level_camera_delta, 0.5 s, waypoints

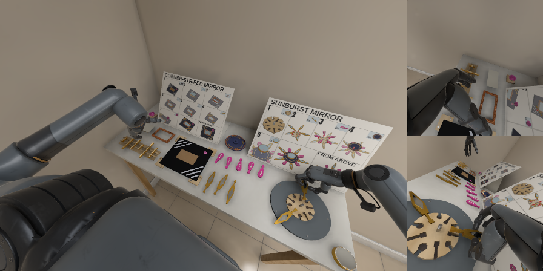R 415 574 237, -14 99 0, -72 -10 68, 8, tips 16 29 108, 25 61 110, 6 45 63, -13 42 57. L -255 448 468, 32 71 63, 89 -45 6, 96, tips 17 13 122, 29 -106 123, 6 -107 125, -18 -107 121. Base. Camera 612, 0 74 67, 100 0 0

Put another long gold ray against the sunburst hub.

R500511500500500499492t503509497i499490495m500500500r500501499 L500500500t500500500i500500500m500500500 B500500500
